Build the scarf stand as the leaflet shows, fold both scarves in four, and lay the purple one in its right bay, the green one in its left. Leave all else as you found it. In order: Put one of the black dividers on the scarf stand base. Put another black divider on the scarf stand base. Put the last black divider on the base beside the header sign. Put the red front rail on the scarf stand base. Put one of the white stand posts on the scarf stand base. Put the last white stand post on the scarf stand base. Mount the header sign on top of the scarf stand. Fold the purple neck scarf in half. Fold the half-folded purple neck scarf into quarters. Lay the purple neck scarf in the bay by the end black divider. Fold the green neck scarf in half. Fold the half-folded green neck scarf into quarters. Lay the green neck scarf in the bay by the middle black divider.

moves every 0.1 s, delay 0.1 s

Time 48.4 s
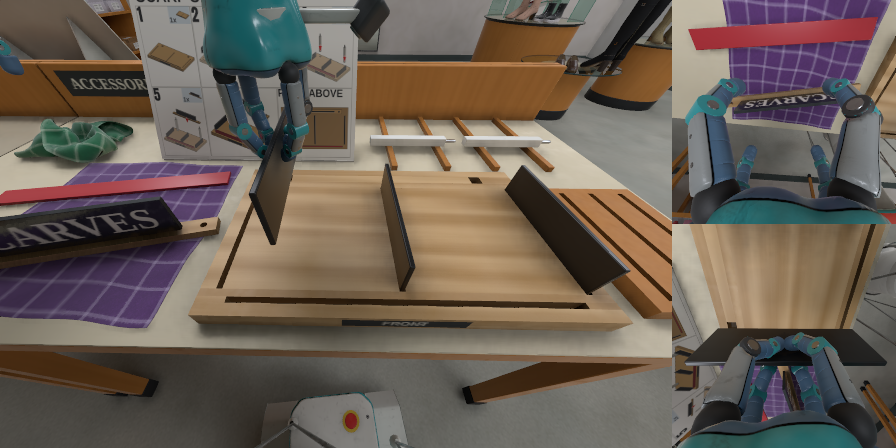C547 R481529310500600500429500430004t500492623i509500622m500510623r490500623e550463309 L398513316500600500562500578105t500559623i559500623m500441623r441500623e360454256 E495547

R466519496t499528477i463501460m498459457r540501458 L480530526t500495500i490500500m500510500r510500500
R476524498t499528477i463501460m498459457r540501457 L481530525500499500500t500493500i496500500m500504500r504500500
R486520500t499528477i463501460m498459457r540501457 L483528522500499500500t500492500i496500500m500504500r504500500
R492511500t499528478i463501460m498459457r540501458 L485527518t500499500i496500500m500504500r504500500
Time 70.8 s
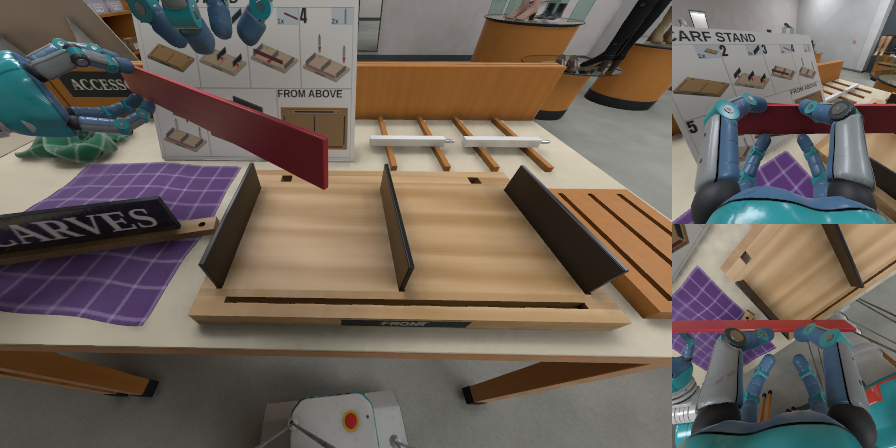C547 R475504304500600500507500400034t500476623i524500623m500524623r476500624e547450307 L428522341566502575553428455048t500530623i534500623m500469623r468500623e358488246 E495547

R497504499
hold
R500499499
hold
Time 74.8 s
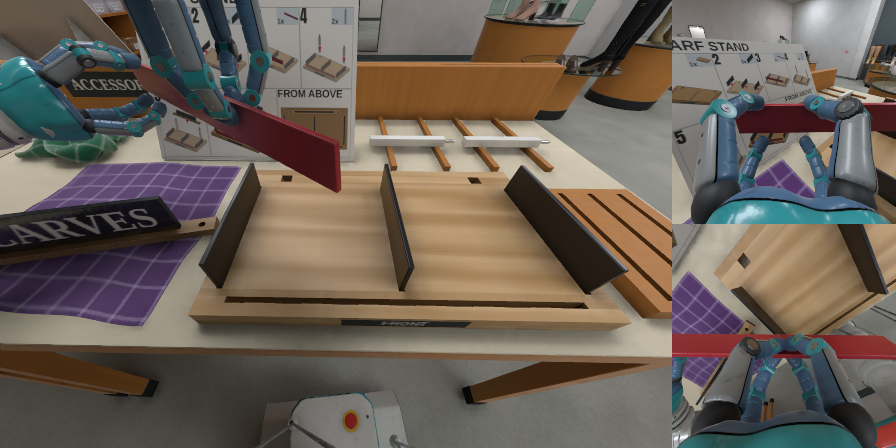C547 R473517307502600502506502400005t500493622i508500622m500511623r489500622e544456307 L430521341568498574550428452064t500539623i538500623m500462623r462500623e359490247 E495547

Ri471502475m499468474r531502475 Li501500500r499500500
Ri471502475m499468474r531502475 Lt500499500
Ri471502475m499468474r531502475
Ri471502475m499468474r531502475
Ri471502475m499468474r531502475
Ri471502475m499468474r531502475
Ri471502475m499468474r531502475
Ri471502475m499468474r531502475 Le501510494
Ri471502475m499468474r531502475 Le502516491
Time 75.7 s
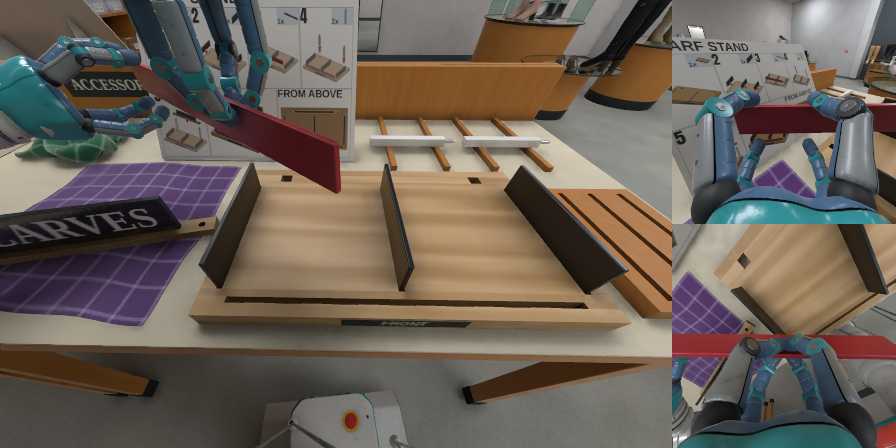C547 R473517307502600502506502400005t500493622i508500622m500511623r489500622e544456307 L430521341568498573550428451070t500542623i542500623m500458623r458500623e359490247 E495547

Ri471502475m499468474r531502475 Le502515491
R503498497t499518486i471503475m499468474r531503475 L496498494
R509498492i471503475m498468474r531503475 L483499481
R514498487i471503475m498468474r531503475 L473498472499498501500e486485471
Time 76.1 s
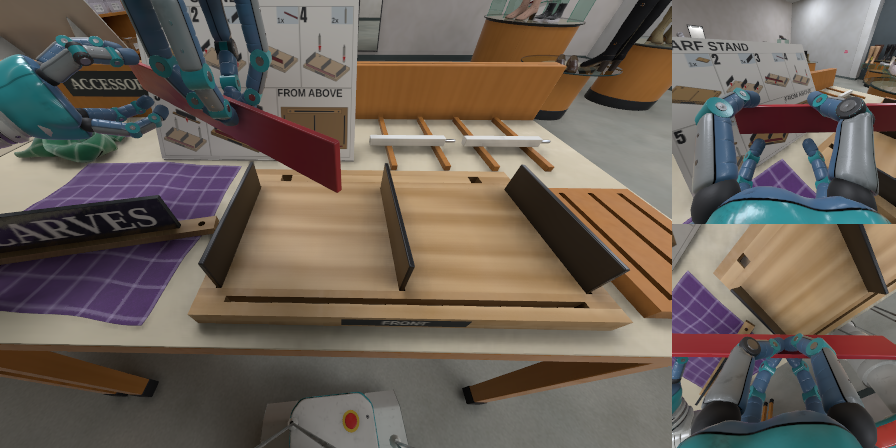C547 R473517306502600502506502400005t500493622i508500622m500511623r489500622e544456307 L429521340568498573550428451070t500542623i542500623m500458623r458500623e359494243 E495547

R515498485i471503475m498468474r531503475 L473495472493495504500e485480467
R517500485500498500500t499518487i471503475m498467474r531503475 L477492478487492507500e486476468
R521503484499495500500t499518487i471503475m498467474r531503475 L482490486482490510500e491485470
R525505482499491501500t499518487i471503475m498467474r531503475 L486488490478489511500
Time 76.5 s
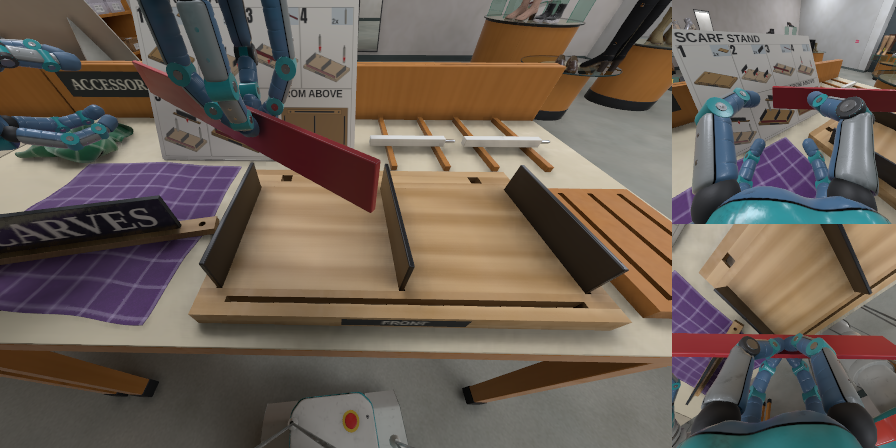C547 R480517301502600502507502400005t500493621i508500622m500511623r489500622e550456309 L418520330562509578557427463070t500542623i542500623m500458623r458500623e353486230 E495547

R531510478499485501500t499518487i471503475m498467474r531503475 L486487491476487512500
R538514475499480500500t499518487i471503475m498467474r531503475 L485486491474485514500
R542516473499477500500t499518487i471503475m498467474r531503475 L484486492473484515500e497481512
R543516472499476501500t499518487i471503475m498467474r531503475 L485486492473484515500
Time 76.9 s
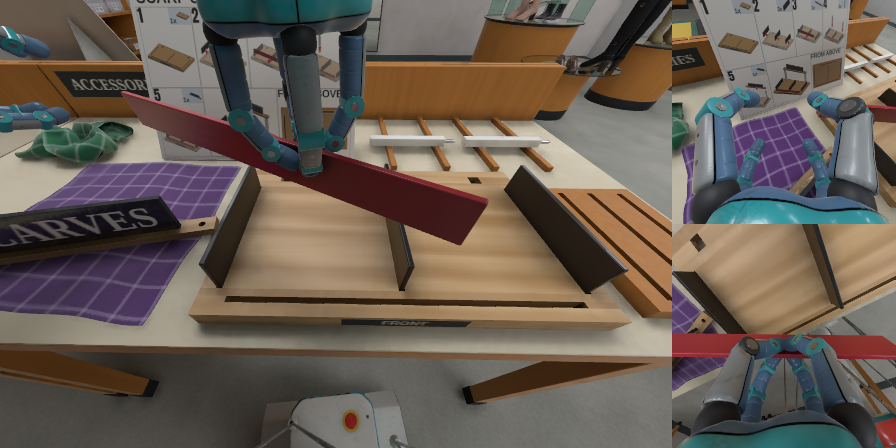C547 R491521294501600502523501403005t500493621i508500622m500511623r489500622e561458311 L412517326546541579571430495070t500542623i542500623m500458623r458500623e352485222 E495547

R544516471499476500500i471503476m498467474r531503475 L488487489472484514500
R544516471498476500500t499518488i471503476m498467474r531503475 L491488484470485512500
R541518477498480500500t499518488i471503476m498467474r531503475 L496489479469486509500
R537519484499486500500i471503475m498467473r531503474 L501490475468486505500
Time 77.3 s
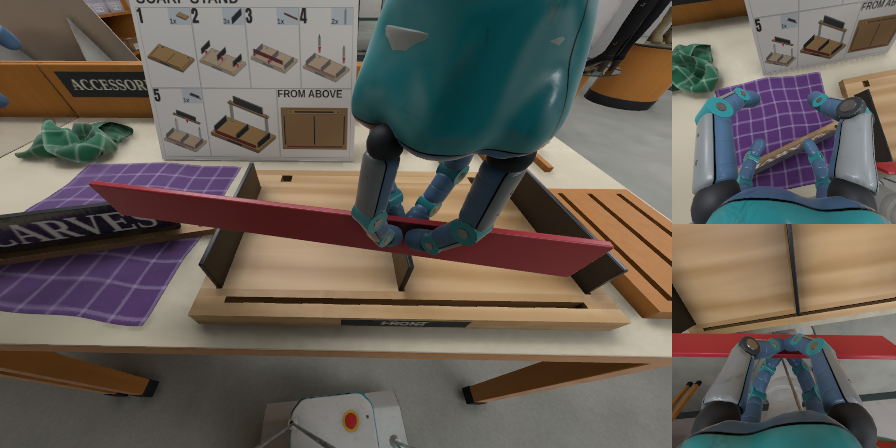C547 R509528282500600501556501417005t500492621i508500622m500511623r489500622e576462310 L406512322517577562580453537070t500542623i542500623m500458623r458500623e352475235 E495547

R532521491500492500500t499518487i471503475m498467473r532503474 L505490472468486503500
R529522496t499518487i471503475m498467473r531503475 L508491470468486502500e512491534
R526519500t499518487i471503475m498467473r532503474 L507493475475490502500
R523516501t499518487i471503475m498467473r531503475 L505495483483493501500e506493515
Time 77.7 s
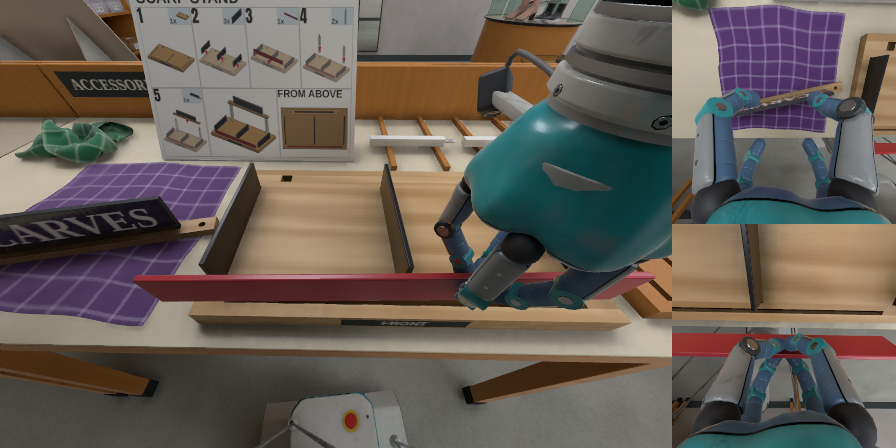C547 R526539276500600500570500429006t500492622i508500622m500511623r489500622e589468307 L407508308501599516569488571070t500542623i542500623m500458623r458500623e356471250 E495547

R517510501t499518488i471503475m498467473r531503475 L502498491491496500500e503495507
R511505500t499518488i471503475m498467473r531503475
R506502500t499517488i471504475m498467473r531504475
Rt499517488i471504475m498467473r531504475
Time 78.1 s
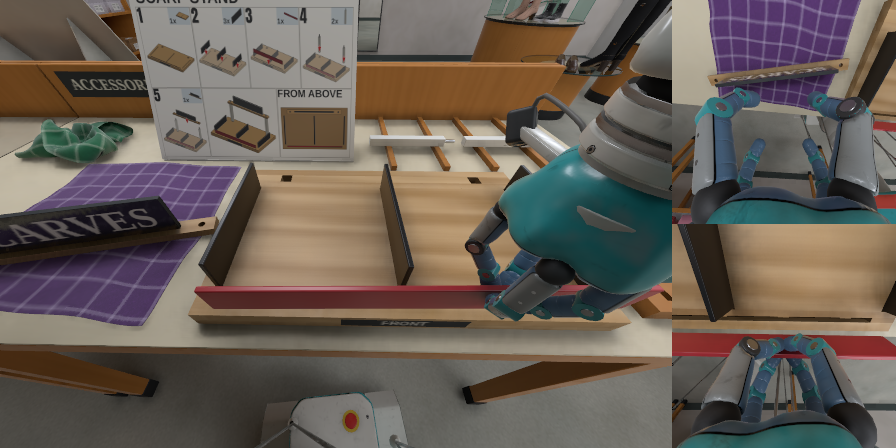C547 R534544276500600500570500429006t500492622i508500622m500511623r489500622e598470304 L408507303500600500564500577070t500542623i542500623m500458623r458500623e358469254 E495547

Rt499517488i471504476m498467473r531504475
Rt499517488i471504476m498467473r531504475
Rt499517488i471504476m498467473r531504475
Ri471504475m498467472r531504474
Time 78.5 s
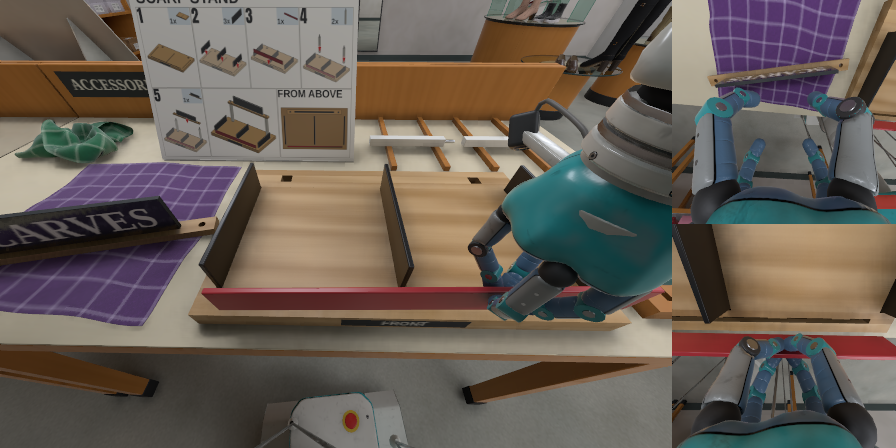C547 R534545277500600500570500429006t500492622i508500622m500511623r489500622e598471304 L408508303500600500564500577070t500542623i542500623m500458623r458500623e358469254 E495547

Ri471504475m498466472r531504474
Rt499517488i471504475m498466472r531504474
Rt499517488i471504475m498466472r531504474
R499501502500500502500t499517488i471504475m498466472r531504474
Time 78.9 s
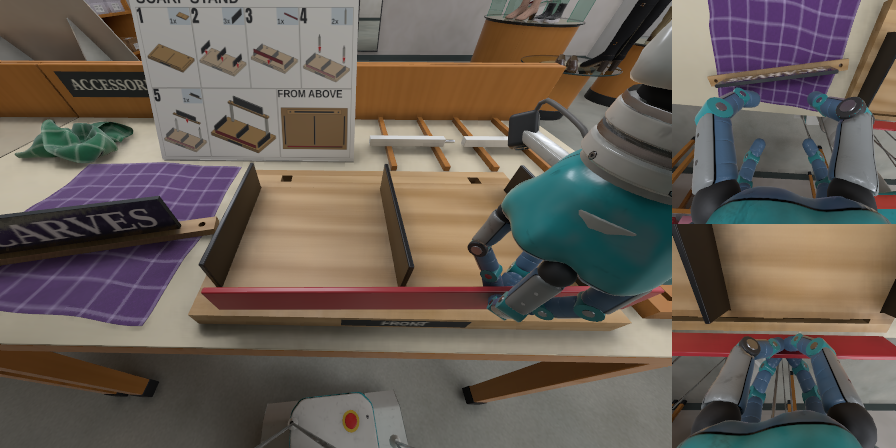C547 R534545277500600500570500429006t500492622i508500622m500511623r489500622e598470304 L408508303500600500564500577070t500542623i542500623m500458623r458500623e358469254 E495547

R499505505499500503500t499517488i471504475m498466472r531504474
R499507507499501504500t499517488i471504475m498466472r531504474
R499507507500501504500t499517488i471504475m498466472r532504474
R499504504500500503500t499517488i471504475m498466472r532504474
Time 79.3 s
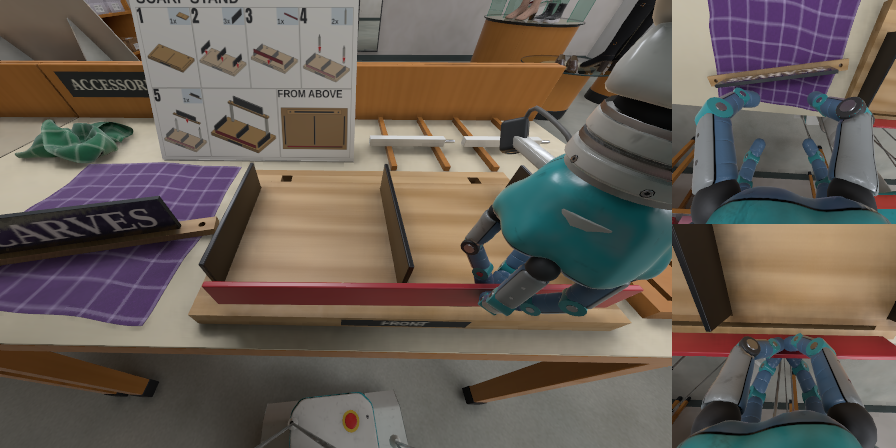C547 R534547279496600499569502428006t500492622i508500622m500511623r489500622e601472303 L408508303500600500564500577070t500542623i542500623m500458623r458500623e358469253 E495547

R500500501t499517488i471504475m498466472r532504474
Rt499517488i471504475m498466472r532504474
Rt499517488i471504475m498466472r532504474
Rt499517488i471504475m498466472r532504474
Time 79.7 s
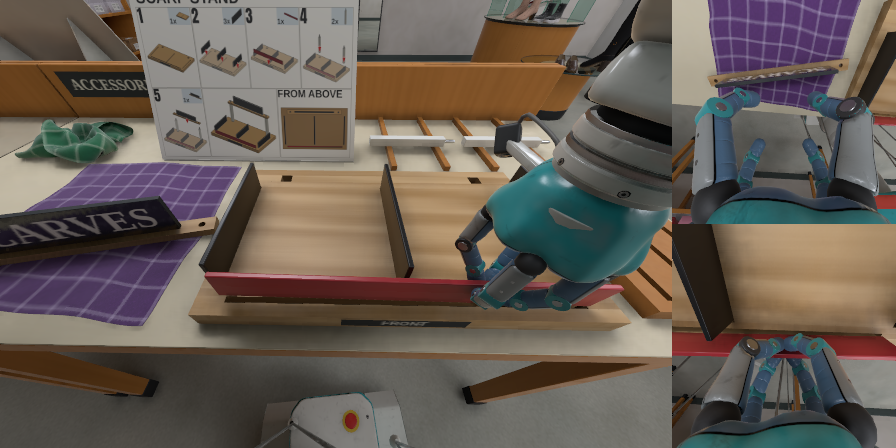C547 R533548280494600499569503428006t500492622i508500622m500511623r489500622e602472302 L408508303500600500564500577070t500542623i542500623m500458623r458500623e358469253 E495547

R500501499t499517488i471504475m498466471r532504474
R500503499t499517488i471504475m498466471r532504474
R500504499t499517488i471504475m498466471r532504474
R500504499501500501500t499517488i471504475m498466471r532504474
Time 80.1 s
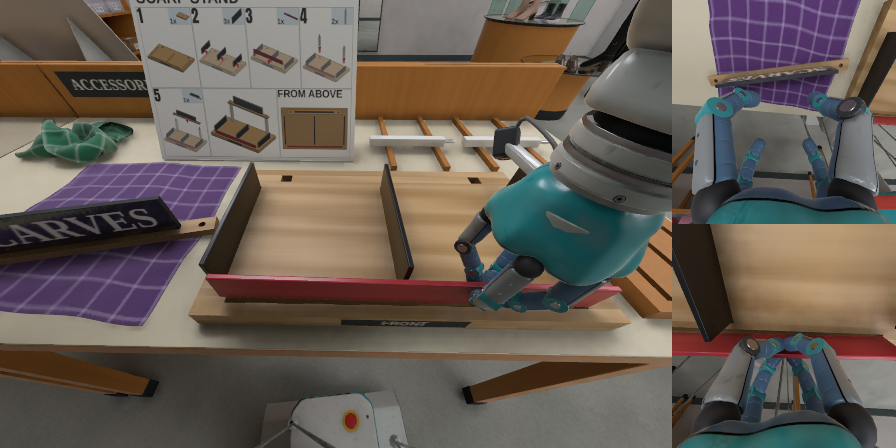C547 R533549280494600499569503428006t500492622i508500622m500511623r489500622e602473302 L408508303500600500564500577070t500542623i542500623m500458623r458500623e358469253 E495547

R501504499t499517488i471504475m498466471r532504474
R501504499500500500500t499516488i471504475m498466471r532504474
R501504499500500498500t499516489i471504475m498466471r532504474
R500504499500500498500t499516489i471504475m498466471r532504474
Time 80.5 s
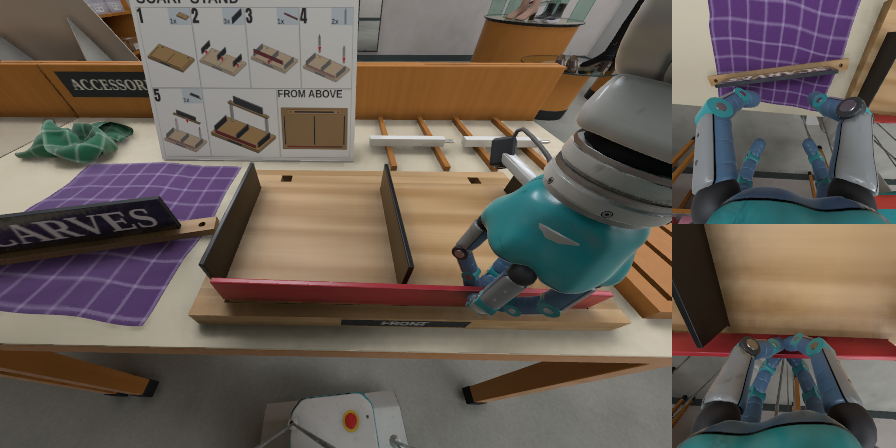C547 R534552280494600499569504428006t500492622i508500622m500511623r489500622e602475301 L408508303500600500564500577070t500542623i542500623m500458623r458500623e358469254 E495547

R499504499500500498500t499516489i471504475m498466471r532504474
R500505499t499516489i471505475m498466471r532504474
R500504499t499516489i471505475m498466471r532504474e496501501
Rt499516489i471505475m498466471r532505474
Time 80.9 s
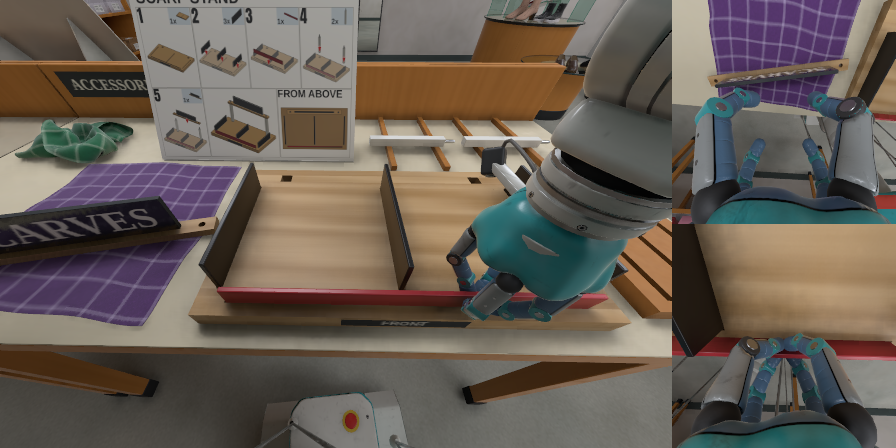C547 R533554280497600499569502428006t500492622i508500622m500511623r489500622e600477302 L408508303500600500564500577070t500542623i542500623m500458623r458500623e358469253 E495547

R500501499t499519486i468504470m498463466r535504469
R500501499500501500500t499522484i466504466m498461461r537504465
Rt499524481i463503461m498459456r539503460
Rt499524481i463503461m498459456r539503460
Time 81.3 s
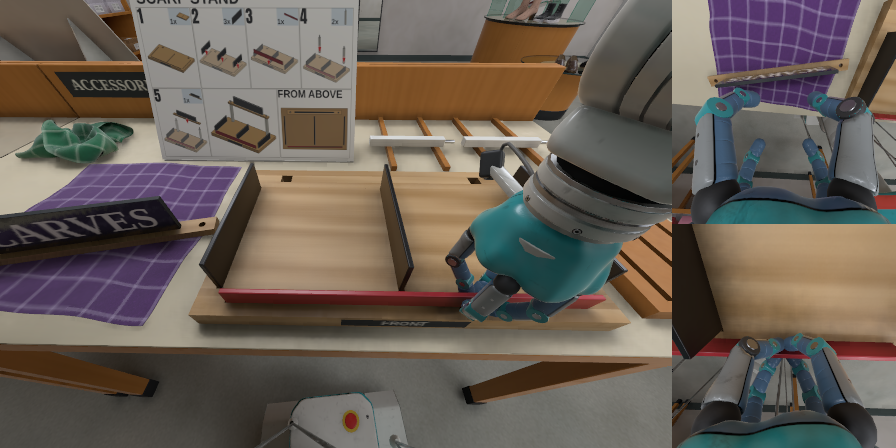C547 R533555280497600499569502428005t500492622i508500622m500511622r489500622e600476302 L408508304500600500564500577070t500542623i542500623m500458623r458500623e358469254 E495547

R500499499500500500500t499524481i463503460m498460458r539503460
Rt499523481i463503460m498460460r539504461
Rt499523481i463504460m498460460r539503459
Rt499523481i463504460m498460460r539503459
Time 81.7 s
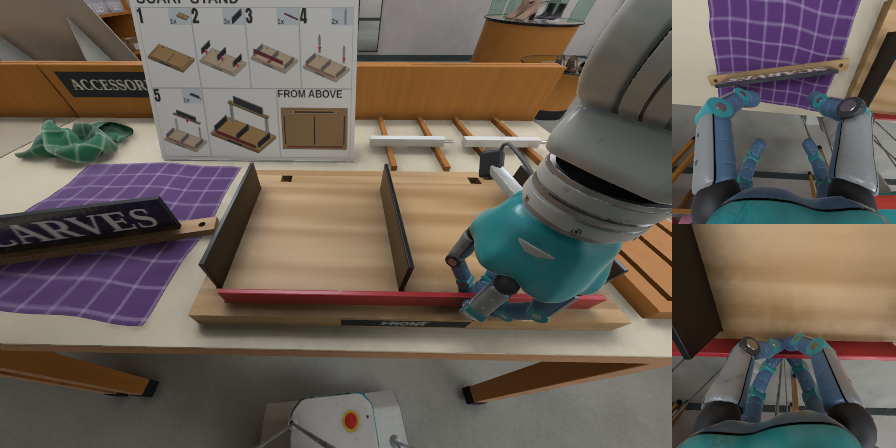C547 R533554280497600499569501428005t500493622i508500622m500511623r489500622e599476303 L408508303500600500564500577070t500542623i542500623m500458623r458500623e358469253 E495547

Rt499522483i464503462m499461463r539503461
Rt500511493i479502485m499478485r522502485
Rt500499500i500500501m500500501r500500501
Rt500498500i502500500m500502500r498500500
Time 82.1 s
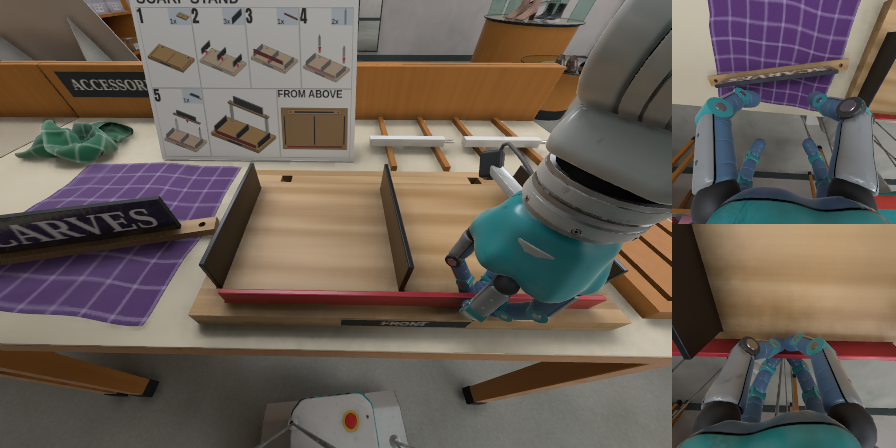C547 R533554280497600499569501428005t500493621i508500622m500511623r489500622e599476302 L408508303500600500564500577070t500542623i542500623m500458623r458500623e358469253 E495547

Rt500498500i503500500m500503500r497500500
Rt500497499i504500499m500503499r497500499
Rt500493500i509500500m500507500r493500500
Rt500491501i510500500m500508500r492500500
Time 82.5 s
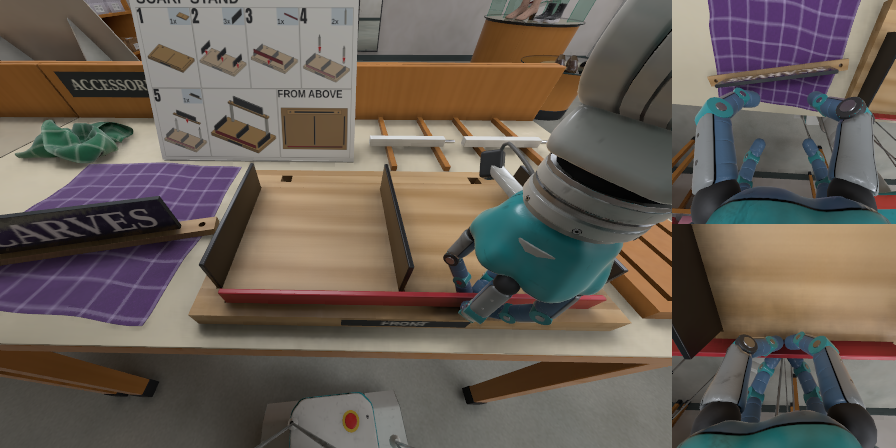C547 R533554280497600499569501428012t500489622i511500622m500514623r486500623e600476302 L408508303500600500564500577070t500542623i542500623m500458623r458500623e358469253 E495547

Ri507500501m500505501r495500501
Rm500502500r498500500
hold
Rm500499500r501500500
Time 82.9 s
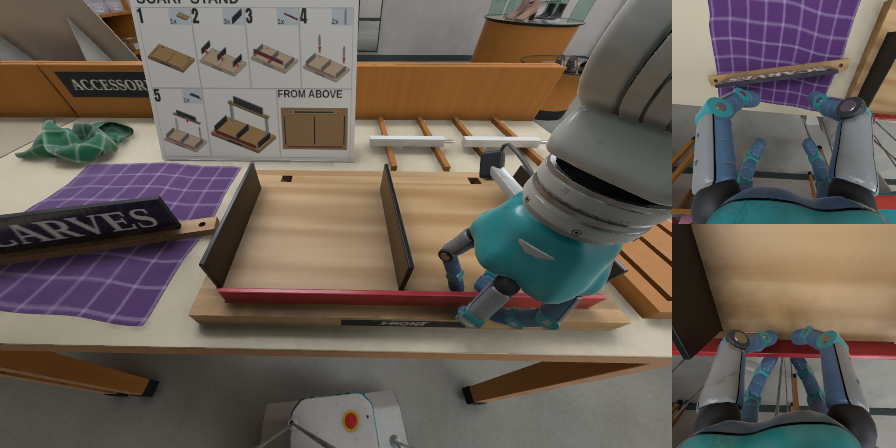C547 R533555280497600499569501428027t500480623i520500623m500521623r480500623e599476302 L408508303500600500564500577070t500542623i542500623m500458623r458500623e358469254 E495547

hold
hold
R500486500
R500473503500501500500t500495500i505500500m500505500r495500500
R501468516500508500500t500492500i508500500m500508500r492500500
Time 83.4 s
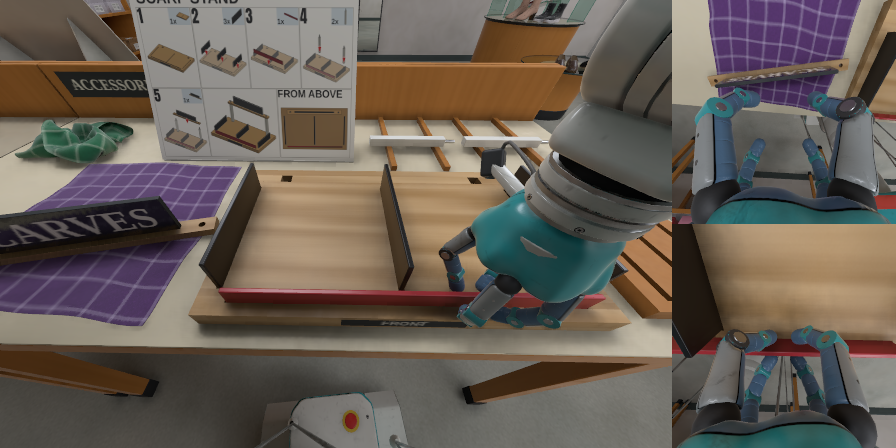C547 R533553280497600499569501428026t500480623i520500623m500520623r480500623e600475303 L408508303500600500564500577070t500542623i542500623m500458623r458500623e358469253 E495547

R503468530500516499500
R506469538500521498500
R510471539501523498500e512473494
R520475537501527498500
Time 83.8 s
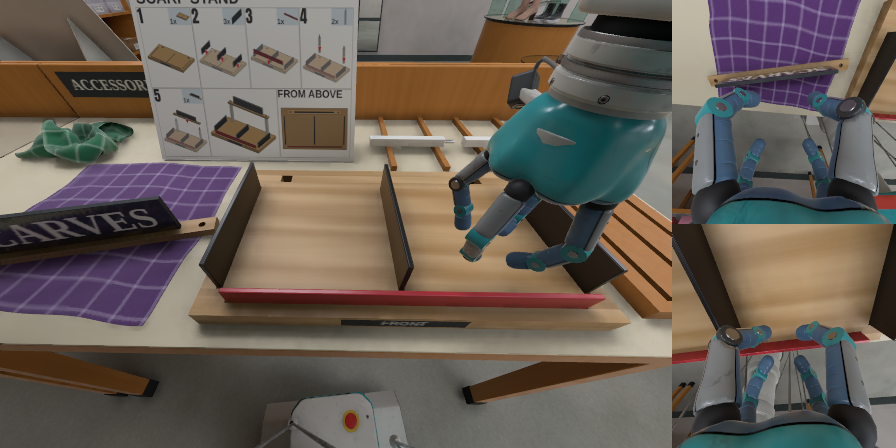C547 R534541289498600500557501418040t500473623i527500623m500526623r474500623e604464301 L408508303500600500564500577070t500542623i542500623m500458623r458500623e358469254 E495547

R530479532500530499500
R539483529500532500500 L501498499
R543487527500533500500
R545489525500533500500
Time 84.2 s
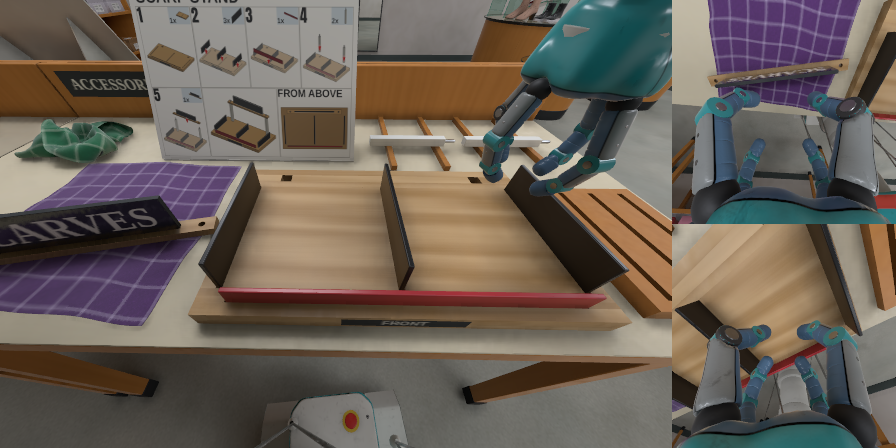C547 R547530306500600500512500401042t500472623i528500623m500528623r473500623e615455294 L408507303500600500564500577070t500542623i542500623m500458623r458500623e358469254 E495547

R546490523501533500500
R548492521501535500500e521489474
R549493519500538500500
R549495516500539500500
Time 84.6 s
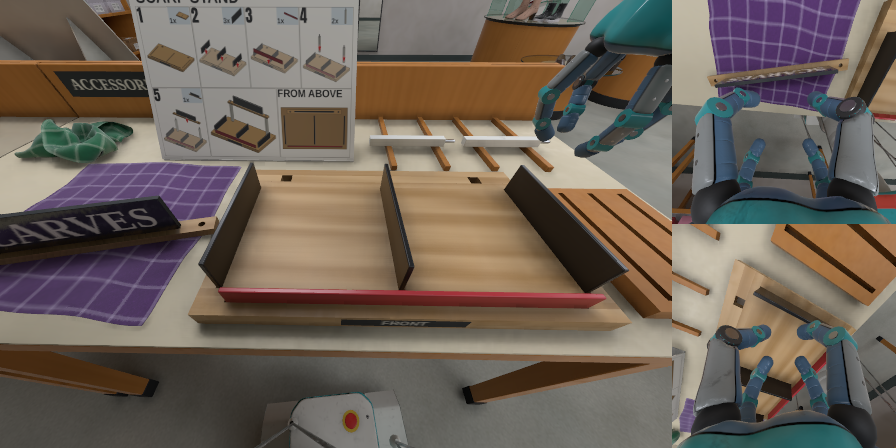C547 R564527315500600500469500405042t500472623i528500623m500528623r472500623e627451282 L408507303500600500564500577070t500542623i542500623m500458623r458500623e358469254 E495547

R551497514500540499500
R552498512501541499500
R550498511501540500500
R537499508500530500500
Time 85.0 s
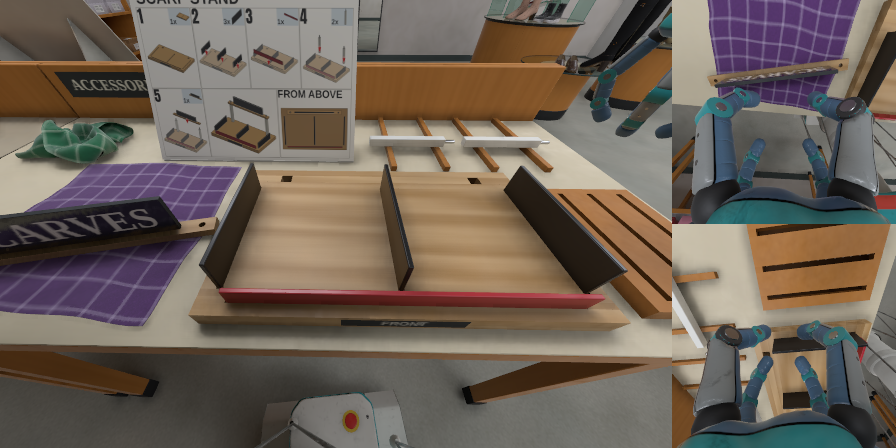C547 R588526323500600500416500445042t500472623i528500623m500528623r472500623e633449271 L408508303500600500564500577070t500542623i542500623m500458623r458500623e358469254 E495547

R522499505500517500500
R509499502500507499500
hold
R500498499500500500500
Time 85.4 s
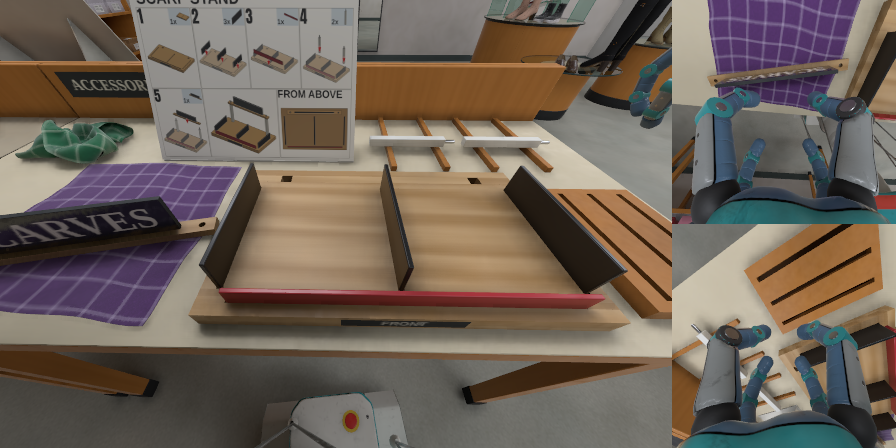C547 R599526326500600500404500473042t500472623i528500623m500528623r472500623e635449268 L408508303500600500564500577070t500542623i542500623m500458623r458500623e358469254 E495547

hold
hold
B500500501
B499500507
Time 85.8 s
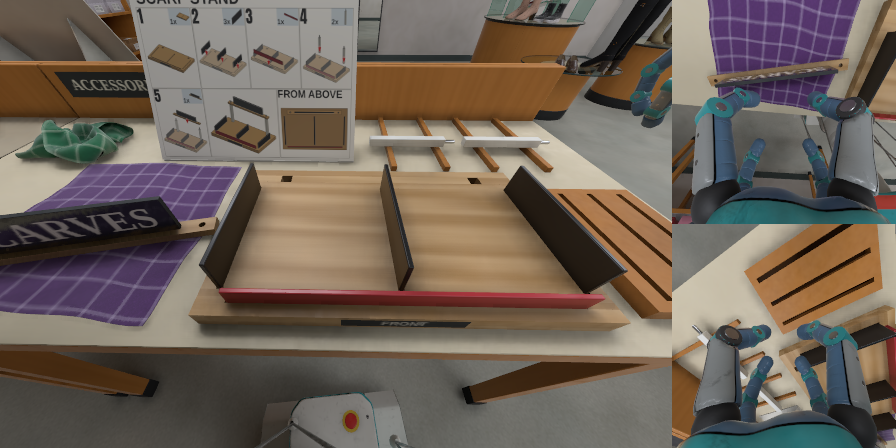C547 R599526326500600500404500474042t500472623i528500623m500528623r472500623e635449268 L408508303500600500564500577070t500542623i542500623m500458623r458500623e358469254 E495547

B498500519
R499499499 B498500534
L499498497 B497501546
R499499501 B495502556
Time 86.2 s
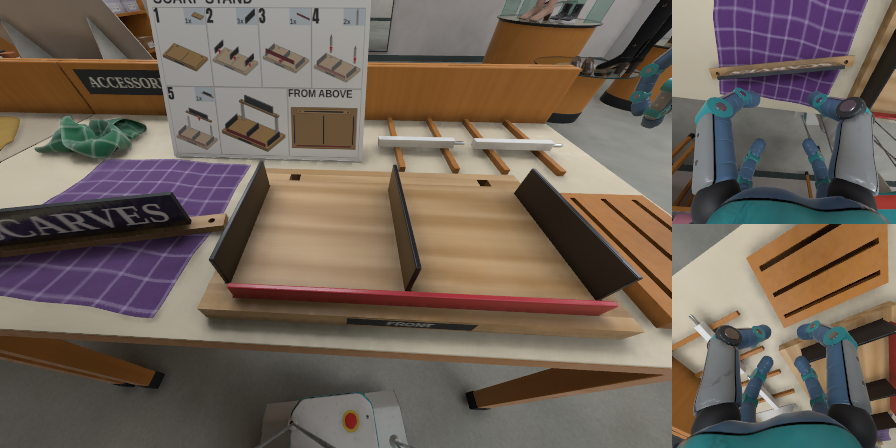C547 R599526326500600500404500473042t500472623i528500623m500528623r472500623e635449270 L408508303500600500564500577070t500542623i542500623m500458623r458500623e357469251 E495547

B495503567
L500499499 B495505574
R499499500 B494507577
L499499500 B494509580
